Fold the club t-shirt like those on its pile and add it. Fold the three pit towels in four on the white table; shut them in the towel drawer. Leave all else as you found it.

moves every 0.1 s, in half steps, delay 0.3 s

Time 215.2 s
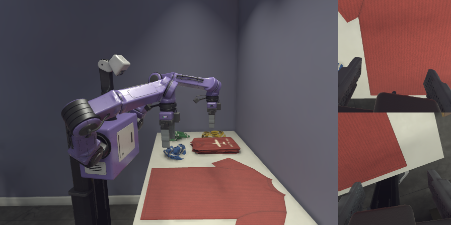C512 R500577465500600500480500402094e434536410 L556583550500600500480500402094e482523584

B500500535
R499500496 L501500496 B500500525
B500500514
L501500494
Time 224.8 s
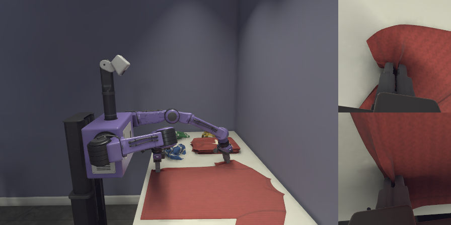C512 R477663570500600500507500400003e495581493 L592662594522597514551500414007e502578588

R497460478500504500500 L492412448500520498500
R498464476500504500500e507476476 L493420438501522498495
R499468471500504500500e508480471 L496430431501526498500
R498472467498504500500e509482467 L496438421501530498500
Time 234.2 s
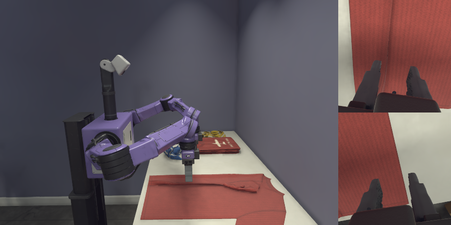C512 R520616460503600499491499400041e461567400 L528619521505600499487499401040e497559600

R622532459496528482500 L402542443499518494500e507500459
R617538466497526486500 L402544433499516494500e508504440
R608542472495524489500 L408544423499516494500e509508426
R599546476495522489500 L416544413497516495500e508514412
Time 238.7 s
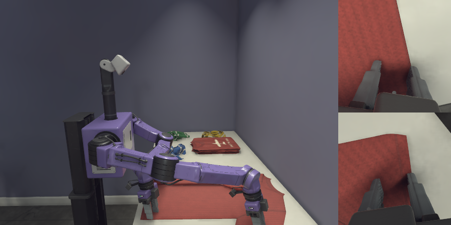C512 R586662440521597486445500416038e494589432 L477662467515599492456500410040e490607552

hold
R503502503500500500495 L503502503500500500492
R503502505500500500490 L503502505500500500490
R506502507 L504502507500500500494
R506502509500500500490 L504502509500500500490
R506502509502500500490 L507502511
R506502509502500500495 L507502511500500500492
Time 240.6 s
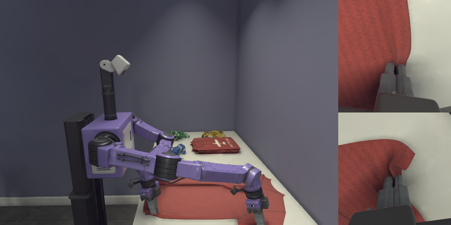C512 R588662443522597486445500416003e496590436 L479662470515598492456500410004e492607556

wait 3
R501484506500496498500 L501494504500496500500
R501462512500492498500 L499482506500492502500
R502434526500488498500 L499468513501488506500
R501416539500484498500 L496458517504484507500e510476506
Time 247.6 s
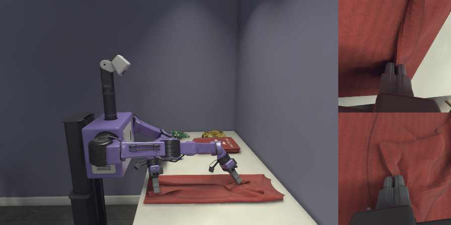C512 R590657521554581477519462409003e499591481 L480658503512587451521450416004e487620612

R492494529500500500532 L498496517500500500518e490502517
R496494517 L500494516
R496492511500500502505 L500492516500500500505
R492486508505500505500 L500490518507504503500
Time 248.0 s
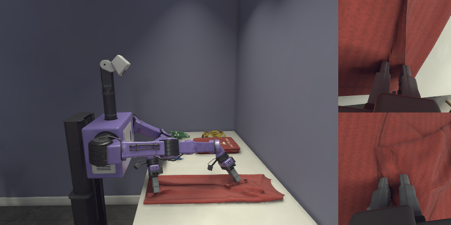C512 R589656526554581477519462409031e497591486 L479658505512587451521450416031e487620613

R485474508511500510509 L501484522515508503509
R471448507516502517500 L507466539524512505500
R458424506522504522503e519446434 L513446556530514505503e531432509
R451412493523510525500e516444428 L524434568532516505500
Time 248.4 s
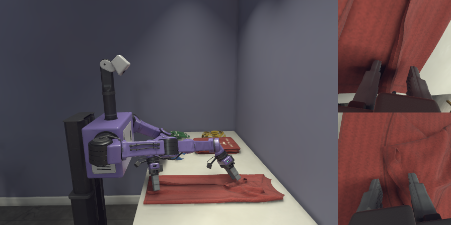C512 R588655528552582479520464409049e497591488 L479657508511587453520451415049e486619616

R449412477521514526500e513446427 L535428570532516505500
R452418456519518526500e511454423 L550426570530514503500
R454424437516520525503 L561422568528512504504
R457428422514518523500 L570422568523512503500
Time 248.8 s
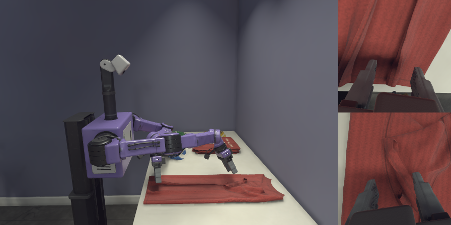C512 R582645529544589486521475405052e500583478 L481650515506593464515464408052e490609617

R457432416511516522500 L573420567521510501500e496426528
R459434413511516520500 L577420566519510502500e493436524
R460434411510514518503 L579422565519508502500e494440518
R460434411508514517500 L581422565517508502500e494444516
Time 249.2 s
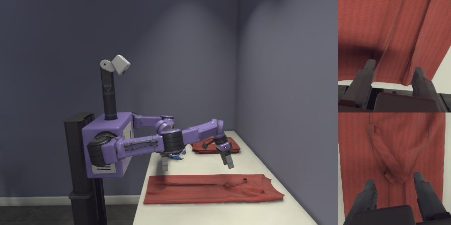C512 R575632520530595491513487402055e501575464 L490637527502598479508479403056e492595621

R462436408508512517500 L579422565516508500503
R462436408508512517500e471472423 L579422565516508500500
R462438410508512515500 L576424562515506501500
R468448425507510513500 L564436553513504501500
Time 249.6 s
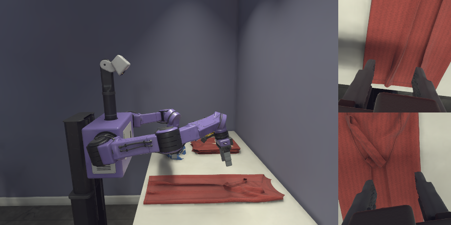C512 R567620504519598496505495400058e498569449 L505623539500600490503490401056e491585625

R476462444504508509500 L546452538508504500500
R486478468 L526474523
R494490485501502504500 L513488511
L505496505502500500500
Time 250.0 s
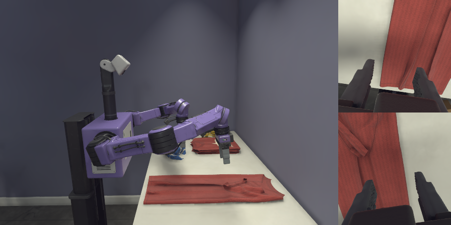C512 R562610490511599500500500400058e493564436 L517611549500600498499498400059e490576627

hold
hold
R498500500
B504500500
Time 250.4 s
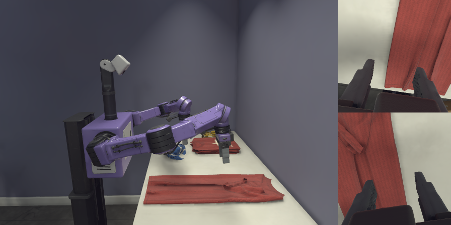C512 R561608487509600500498500400058e492563433 L519608551500600499498499400059e489574627

B515500500
B530500500
B544500500
B553500500
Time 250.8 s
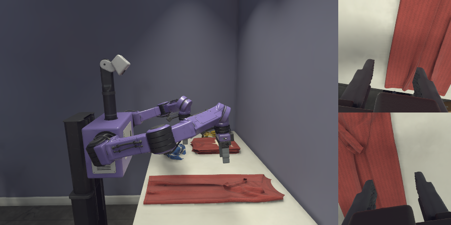C512 R561608487509600500498500400058e492563433 L520608551500600500498500400059e490574627

B556500500
B554500500
B546500500
B534500500
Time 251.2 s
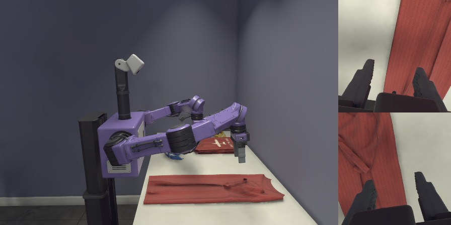C512 R578608487509600500498500400058e509563433 L537608551500600500498500400059e507574627

B519500500
hold
hold
hold
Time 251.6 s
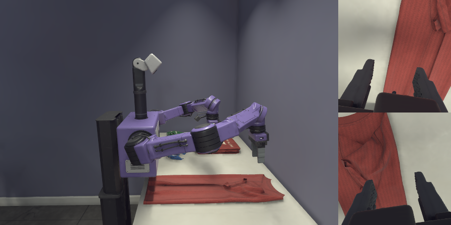C512 R599609487509600500498500400058e529563433 L558609551500600500498500400059e527574626

hold
hold
R508514500500500500500 L522512499500500498500
R511522502500500498500 L538524497499500496500
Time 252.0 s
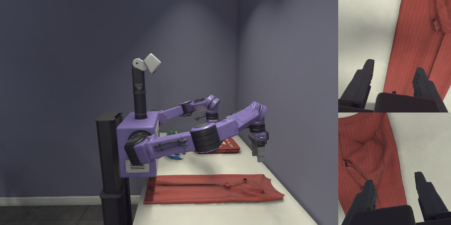C512 R599608487509600500498500400058e531562433 L558608550500600500498500400059e528574626

R517538504499500496500 L564540493501500494500e518534479
R528552506501500494500 L586552492500500492500e524548470
R534562504 L601560490500500490500e526554463
R534564504501500494500e508522508 L606564489500500490500e524556461
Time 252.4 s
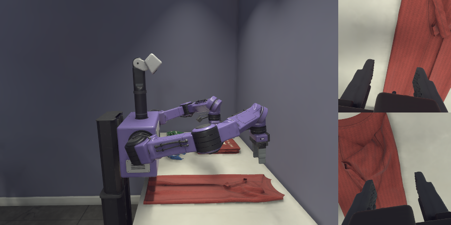C512 R600610487510600500498500400058e531563433 L562611550501600499498500400059e529575626

R532564505501500494500e513534513 L605564491499500488500e520554456
R530562505500500492500e513536513 L603562492499500488500e519552452
R530562507e514540515 L605562491499500488500e521550450
R532562505501500494500e512536518 L607564491501500487500e518546444
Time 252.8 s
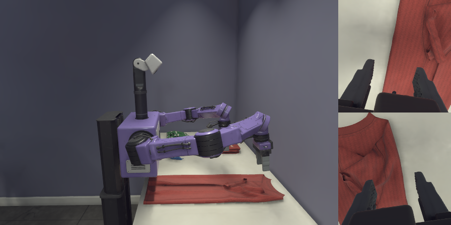C512 R606620488512599500498500400058e533568435 L579620549506600500498500400059e533583620

R532564505499500494500e511534520 L606564489501500487500e515540443
R532564505499500494500e511534520 L604564490501500487500e514538439
R532562505501500494500 L604564490499500488500e513532433
R532560505501500494500 L603562492499500488500e512524429
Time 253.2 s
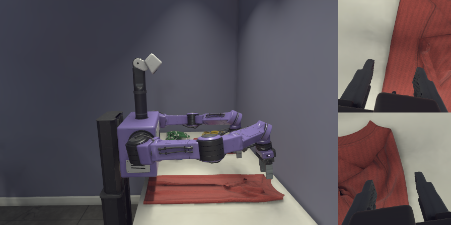C512 R611631489516599500498500400058e535574438 L596631547512599500498500400059e536591612

R528550504501500494500 L585552494500500490500e510514438
R519538504 L563538495500500490500e507510453
L536520496
R502508501500500498500
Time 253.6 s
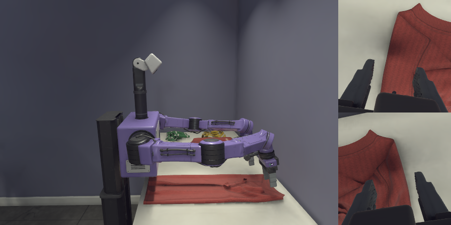C512 R617641490519598500498500400058e537579442 L613641546517599500498500400059e539596600

hold
hold
L502500500
hold
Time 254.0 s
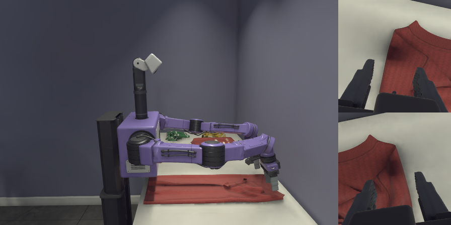C512 R618645490520598500498500400058e538582444 L619645545520598500498500400059e540597594

hold
R506508501 L504508499500502500497
R510518500502500500493 L510518500498502500492
R518532500 L518534498
R522542499504500499495 L522542499496500501495
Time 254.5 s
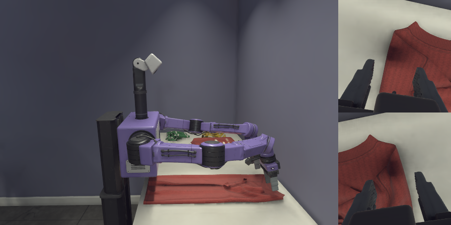C512 R618645490520598500498500400058e538582444 L620645545521598500498500400059e540597594

R527548500504500499500 L526548498496500499500
R525548500506498499500 L526548498496502499500
R521540501 L520542499496502499500
R516532500 L515532501
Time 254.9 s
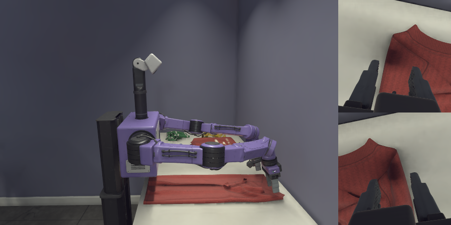C512 R620649490520598501498501400046e539585446 L621649545520598499498499400046e540598591

R510522500 L508522500
R504518501502500500497 L504518501500500498497
R502518500 L502518500
R500518500 L500518498
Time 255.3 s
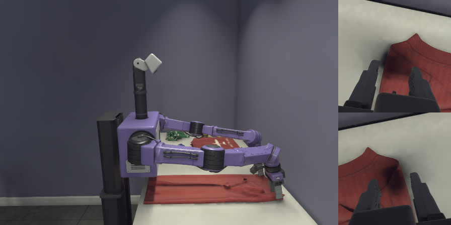C512 R625657490521598503499504400046e539589451 L626657545520598496497496400046e540599586

R500518500 L500518498
R500516500 L500516500
hold
R498506500
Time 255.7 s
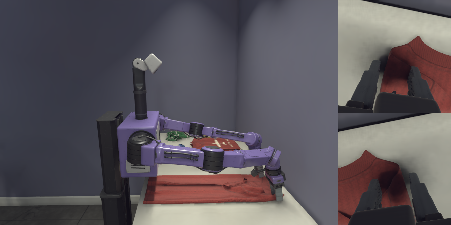C512 R625660490521598504499505400043e539591452 L626660545521598496497496400043e540600585

L500502500
hold
hold
R500500502500500500493 L500502498500500500493
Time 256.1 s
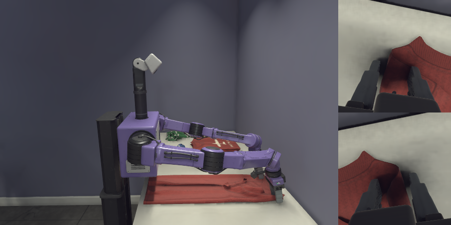C512 R625662490521598504499505400043e539592453 L626662545521598495497496400043e540601584

R501500506500500500486 L501502494500500500486
R500500508 L500502492
R500500510498500500491 L500502492500500500491
R500500510 L500502492
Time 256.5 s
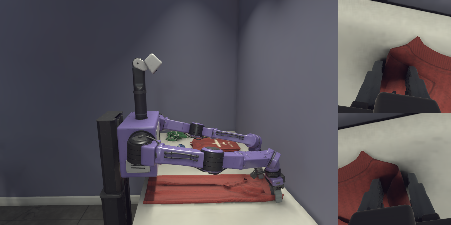C512 R625662490521598504499505400029e539592453 L626662544521598495497496400029e540601584

R500500510500500500493 L500502492500500500493
R502500508 L500502490
R502500508500500500495 L500502490500500500494
R500502508 L500504490
